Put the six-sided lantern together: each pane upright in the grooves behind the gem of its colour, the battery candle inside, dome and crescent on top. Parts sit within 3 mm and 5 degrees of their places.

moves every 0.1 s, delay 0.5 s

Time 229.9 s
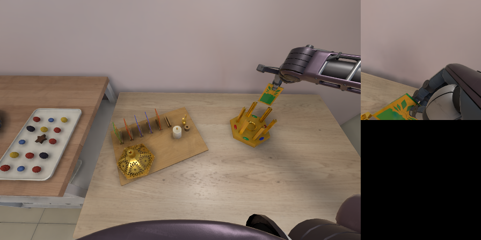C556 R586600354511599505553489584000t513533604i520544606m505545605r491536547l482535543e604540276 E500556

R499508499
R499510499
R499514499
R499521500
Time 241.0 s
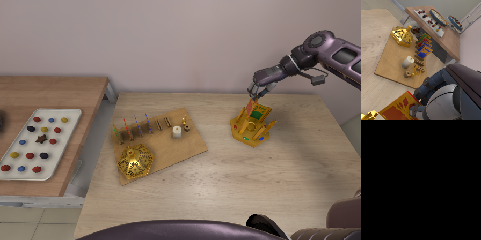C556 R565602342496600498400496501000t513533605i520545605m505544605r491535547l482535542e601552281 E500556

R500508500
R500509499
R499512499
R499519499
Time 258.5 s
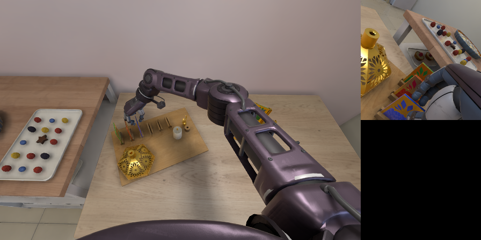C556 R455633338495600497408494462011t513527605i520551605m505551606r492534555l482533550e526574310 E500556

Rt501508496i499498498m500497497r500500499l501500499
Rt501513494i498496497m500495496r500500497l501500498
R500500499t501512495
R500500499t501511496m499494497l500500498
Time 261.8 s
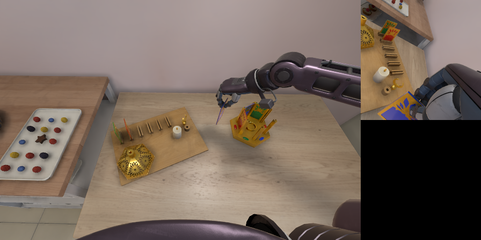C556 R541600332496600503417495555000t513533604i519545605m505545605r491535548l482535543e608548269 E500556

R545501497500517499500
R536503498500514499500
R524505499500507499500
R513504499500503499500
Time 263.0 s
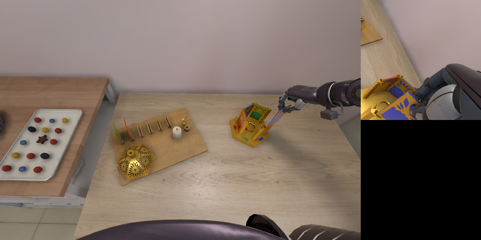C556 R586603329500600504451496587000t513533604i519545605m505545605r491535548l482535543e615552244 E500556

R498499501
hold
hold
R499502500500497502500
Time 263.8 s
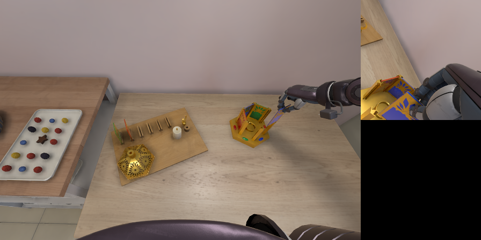C556 R585603330500600504451496587000t512533604i520545605m505545605r491536547l482535542e615551245 E500556

R499506500
R499509500
R499514500
R499521499
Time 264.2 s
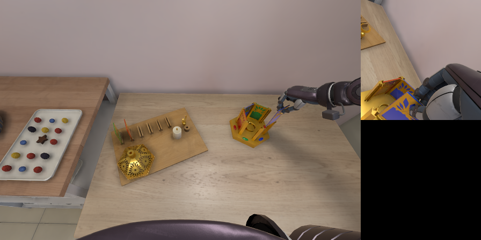C556 R585604330496600504448494585000t512533604i520545605m505545605r491536547l482535542e614552245 E500556

R499527499
R499531499
R499531500
R499527500
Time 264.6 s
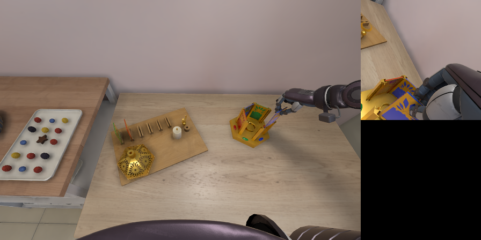C556 R585608330496600504448494585000t512533604i520545605m505545605r491536547l482535542e614552246 E500556

R498523499
R498515499
R499510499e500498505
hold
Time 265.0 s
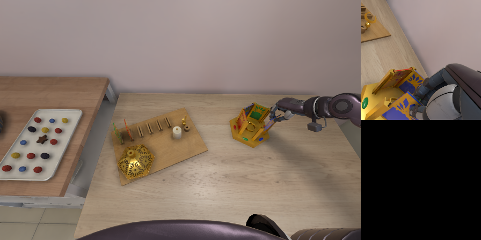C556 R585619330496600504447494585000t512533604i520545605m505545605r491536547l482535542e614554249 E500556

R499500501501500500500
hold
hold
R499500499t501508497i499497499m500495498
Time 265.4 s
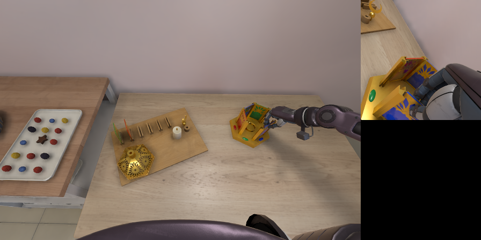C556 R585630330496600504448494585000t512533604i520545605m505545605r491536547l482535542e613555253 E500556

Rt500503499i500499499m500498499
Rt500499500i500501500m500501500
R498500500t500497500i500503500m500503500
Rt500495500i500505500m500505500
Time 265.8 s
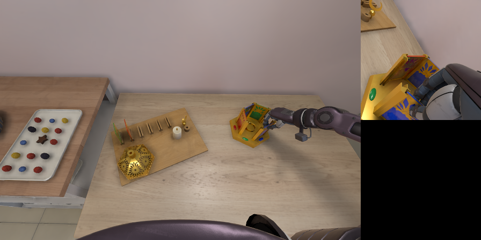C556 R585631330496600505448494585000t513533604i520546605m505545605r491536547l482535542e613555253 E500556

Rt500493500i500507500m500508500r500500503l500499503
Rt500495500i500505500m500506500r500499503
Rm500503500r500498506l500498505
R499495499r500500503l500499502
R499488499r500500503
R495480500500498500500r500500502l501500501
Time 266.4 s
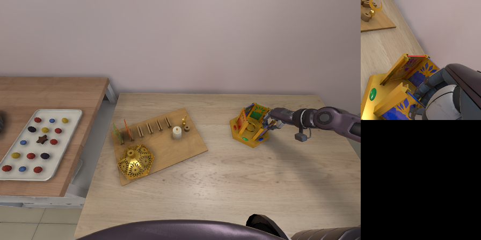C556 R585631330496600505448494585007t513529604i520549605m505549605r491536547l482535542e613555253 E500556

R488472500501494500500
R476473500502490499500r500500502
R464482501503486499500l500500501
R454492501502484499500r500500501l500500501
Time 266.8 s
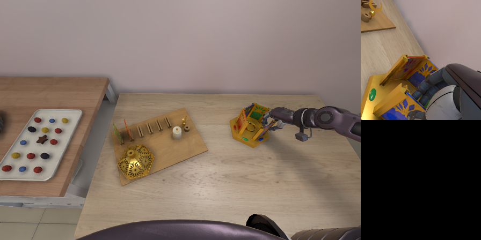C556 R585630330496600505447494585015t513526604i520553605m505553605r492535552l481533547e613555253 E500556

R449497501502485499500l500500501
R446500500503486500500l500500501
R445501500503486500500l500500501e490499530
R446501500503486499500e487498533
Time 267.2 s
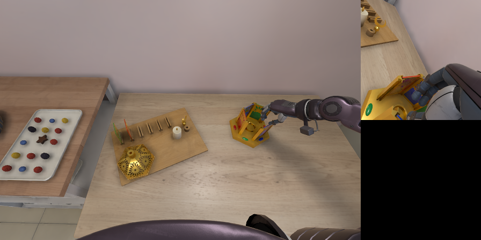C556 R578619330496600507438492578015t513525604i520553605m505553605r492534554l482533548e614553251 E500556

R446501500502486499500e484499535
R445502500502486500500e482501535
R445502500503486500500e478503536
R446501500503486499500e475502536
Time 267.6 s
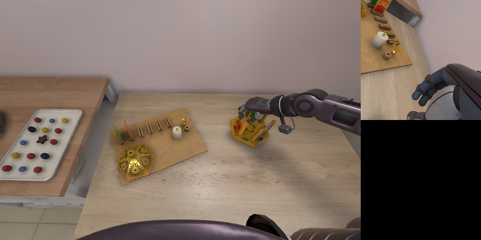C556 R556618331495599509422490562015t513525604i520553605m505553605r492534555l482533549e611553260 E500556

R446501499503486499500e471502536
R447501500503486500500e467502535
R447501500503486500500
R447501500503486499500
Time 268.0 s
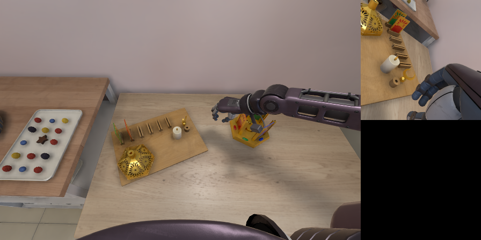C556 R533619331494599512411489544015t513525604i520553605m505553605r492534555l482533550e605553276 E500556

R447501500503486499500
R446501500502486500500
R446500500503486500500
R447501500503487499500e454505519
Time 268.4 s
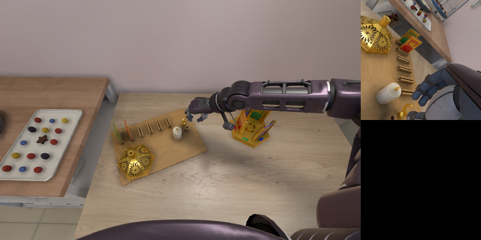C556 R510620332493599515403489523015t513525604i520553605m505553605r492534555l482533550e592554292 E500556

R447501499503487499500e452506516
R447501499503486500500e451510512
R448501500503486500500e452514507
R450502500503485499500e451516503
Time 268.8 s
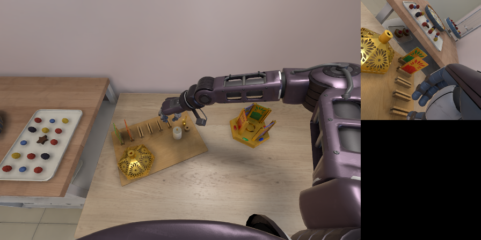C556 R486621332490598516401490501015t513525604i520553605m505553605r492534555l482533550e574556305 E500556

R455504500503486499500e452515500
R464506500503489500500
R477507499502493500500
R488506499
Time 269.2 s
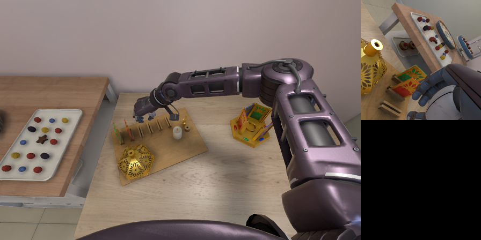C556 R463621333488598518402492480015t513525604i520553605m505553605r492534555l482533550e554559312 E500556

R496503499501499500500
hold
hold
hold
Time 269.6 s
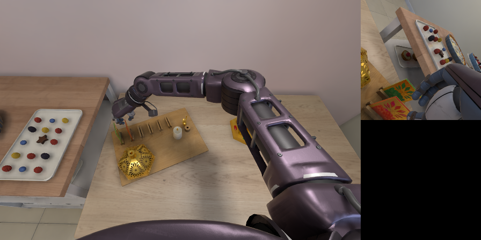C556 R446623333486597519408494462015t513525604i520553605m505553605r492534555l482533550e534566312 E500556

hold
hold
R501500498
hold
hold
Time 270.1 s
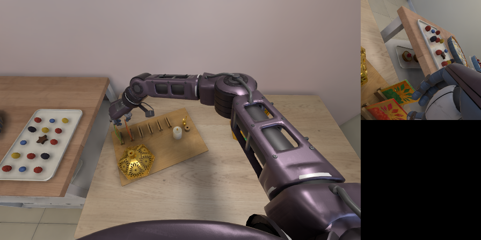C556 R444625333485597519408494461015t513525604i520553605m505553605r492534555l482533550e530568312 E500556

hold
R500504500
R500509500
R499512500
R499514500500501501500
R500513500
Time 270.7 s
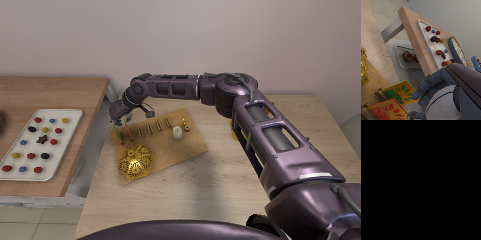C556 R444625333485597519408494461015t513525604i520553605m505553605r492534555l482533550e530568312 E500556

R500511500t500505500i500496500m500495500
R500507499
R499503499i500496500m500495500e499507498
Rt500504500i500495500m500495500e500505498
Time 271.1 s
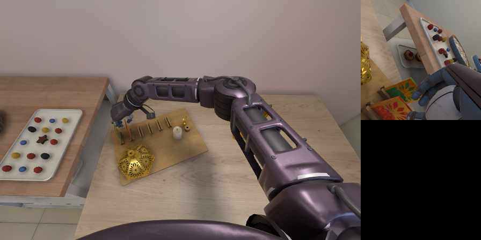C556 R444629334485597519408494461015t513525604i520553605m505553605r492534555l482533550e530572311 E500556

Rt500504500i500495500m500495500
Rt500504500i500495500m500495500
Rt499500500i500495500m500499500
R500498499t500505498i499499499m500498498
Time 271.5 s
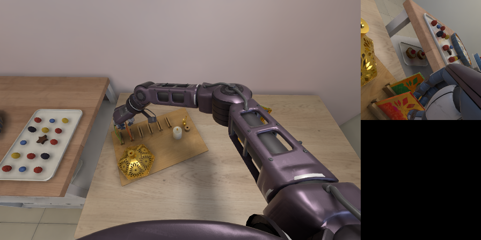C556 R444633334485597519408493461007t513529604i520550605m505549605r492534555l482533550e529575310 E500556

R500492499t501510496i499498498m499496497r500500498l501500499
R501484499t502514495i498497498m499495497l501500498
R505474499500501500500t502512496r500500498
R512467500500502500500t501511496i499495498m500494497r500500498l501500498
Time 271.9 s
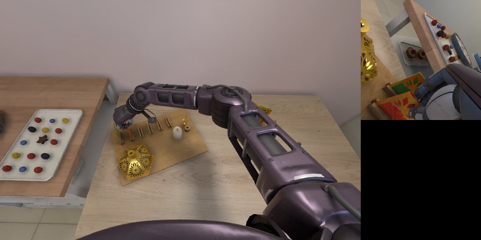C556 R444633334485597519408493461001t513532605i520546605m506545606r492534555l482533550e529575309 E500556

R527470501500503500500t501510496i499494497r500500498l500500498
R541477502500504499500r500500498
R549484502500504500500e547485500
R551489503500504500500i499495498r500500498l500500498e549488495
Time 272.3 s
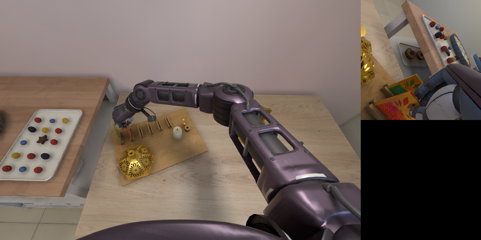C556 R445630334485597519408493461000t513533604i520545605m505545605r492534554l482533549e530573310 E500556

R551491503500503500500e548491491
R551492502499503499500
R551492502499504499500r500501498l500501499
R550491503500504500500
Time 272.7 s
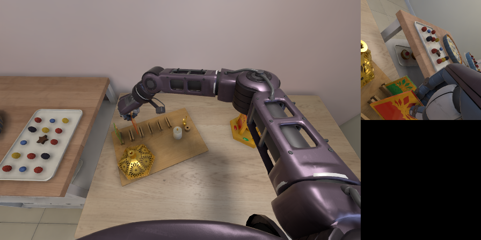C556 R458617335486597521406494466000t513533604i520545605m506545605r492534551l482533546e549563312 E500556

R550492502500503500500
R550492502500503499500e537494478
R551492502500503499500r500501499l500501499e534493477
R550492502500504500500e532495475
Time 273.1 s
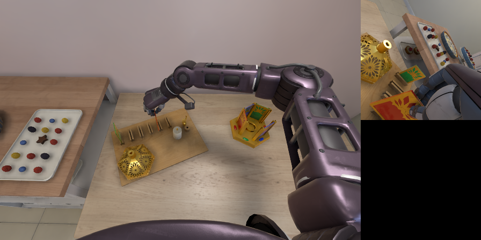C556 R478613336487597521405494471000t513533604i520545605m506545605r492534550l482533545e565561309 E500556

R550492502499504500500
R550491503499503499500
R549492503500503499500
R550491503500504499500
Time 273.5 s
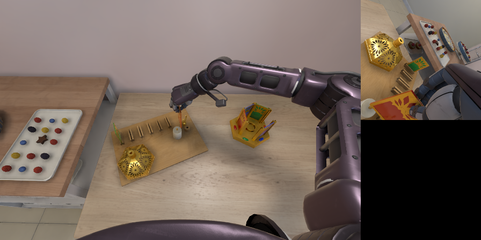C556 R501609337488597522403494476000t513533604i520545605m506545605r492535548l482534544e582559299 E500556

R551491503500504500500e519495475
R550492502500504500500e516495477
R550491502500503499500e513496480
R550491503500503499500e510495484
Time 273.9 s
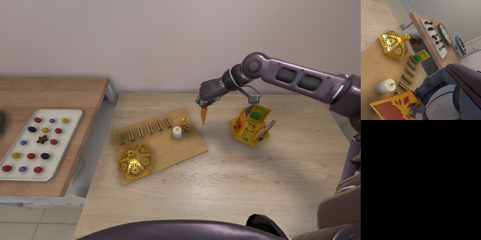C556 R523606338489597522402494481000t513533604i520545605m506545605r492536547l482535543e595558288 E500556

R550491503500504500500
R550492503500504500500
R550493503500504499500
R550494503500504499500
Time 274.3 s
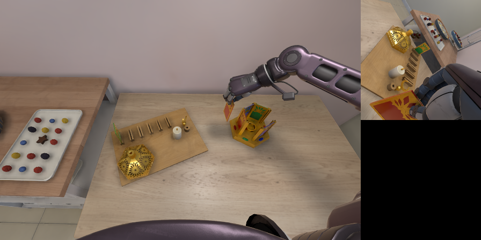C556 R546603339491597523401493487000t513533604i520545605m506545605r492536547l482535543e604556277 E500556

R546500502500504499500
R540508502500504499500
R525513501500503499500
R511514500500502499500
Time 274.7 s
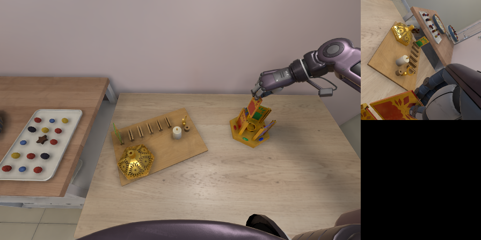C556 R569599340492597524401493493000t513533604i520545605m506545605r492536547l482535543e607554270 E500556

R503508500
R499502500
hold
hold
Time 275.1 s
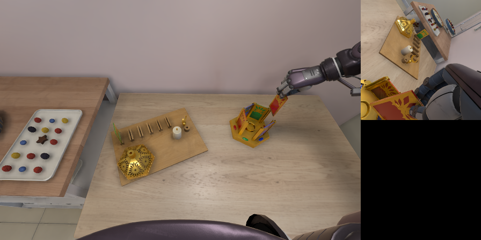C556 R589599341493597524400494499000t513533604i520545605m506545605r492536547l482535543e608555269 E500556

R499499499
hold
hold
R498499499
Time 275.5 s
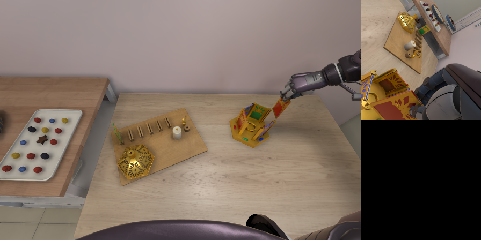C556 R593603342494597524400494500000t513533604i520545605m506545605r492536547l482535543e607556269 E500556

hold
hold
hold
R499502499501497501500
R499506499502495501500e498501503
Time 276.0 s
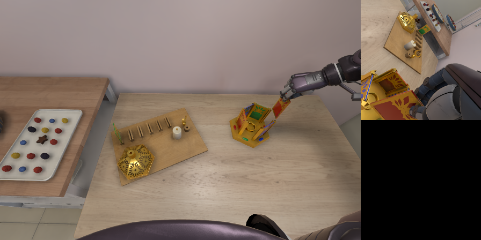C556 R593603342495597524400494500000t513533604i520545605m506545605r492536547l482535543e608556269 E500556

R499507499e499501503
R499508499500499500500e499501503
R499510499
R499513500
